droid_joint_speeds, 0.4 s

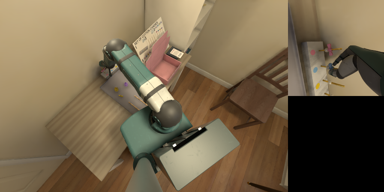R joints -9 74 76 -18 -49, 755 91 88, 40 -40 -83, 70 71 -1, 9, tips 16 29 125, 16 60 126, 6 44 68. Torso joints 795. Base. Head -30 66. Camera -8 144 943, 36 -20 -91, -49 -87 0

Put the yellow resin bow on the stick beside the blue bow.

[0.00, 0.00, 0.00, 0.00, 0.00, 0.83, 0.000, 0.002, 0.001, 0.000, 0.004, 0.000, 0.000, 0.000, 0.010, 0.000, 0.000, 0.000, 0.000, 0.00, 0.00]
